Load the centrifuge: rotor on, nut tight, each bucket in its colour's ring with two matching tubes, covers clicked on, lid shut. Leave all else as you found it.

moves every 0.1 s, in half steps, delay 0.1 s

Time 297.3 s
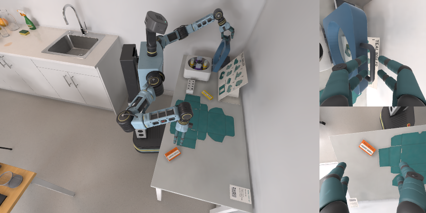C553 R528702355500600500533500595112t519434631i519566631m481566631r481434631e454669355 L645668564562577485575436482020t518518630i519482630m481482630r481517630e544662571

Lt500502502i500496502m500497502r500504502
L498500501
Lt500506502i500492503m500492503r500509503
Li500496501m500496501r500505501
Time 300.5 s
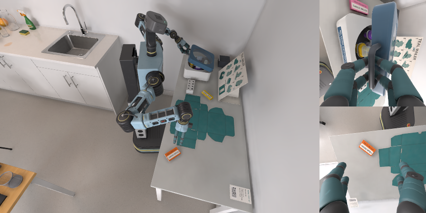C553 R527702356500600500533500595112t519434631i519566631m481566631r481434631e454669355 L564716583568571483569430483000t519503629i519495630m481496630r481505630e457645590

L477580506t500484489i500526480m500525480r500474479
L482568504t500490493i500518487m500517487r500482486
L488562502t500496497i500508494m500508494r500491493
L492560501t500502501i500498500m500498500r500501500
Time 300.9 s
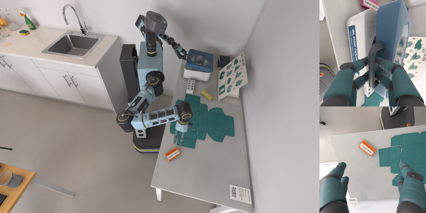C553 R527702356500600500533500595112t519434631i519566631m481566631r481434631e454669355 L559731584569571483569429483000t519504629i519494629m481495629r481505629e459649592

L494558500500500500500t500503501i500497501m500497501r500502501
L496558501t500506502i500489503m500488503r500506503
L499554503t500504501i500491502m500491502r500509502
L498548501t500502501i500493501r500506501
